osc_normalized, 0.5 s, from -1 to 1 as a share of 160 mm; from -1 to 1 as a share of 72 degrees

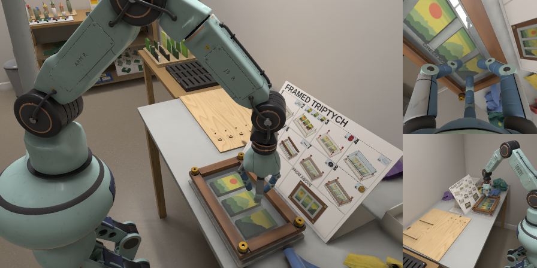R 419 -301 903, 0 -1 -100, 43 -90 1, 33, tips 0 -25 146, 21 12 146, -22 12 147. Base. Camera 63 -712 1478, 34 73 -59, 91 -42 -1

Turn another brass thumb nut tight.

[-0.184, 0.315, -0.001, -0.002, 0.001, 0.810, 0.53, 0.000, 0.000, 0.000, 0.000, 0.000, 0.000, 0.000, 0.000, 0.000, 0.000, 0.000, 0.000]
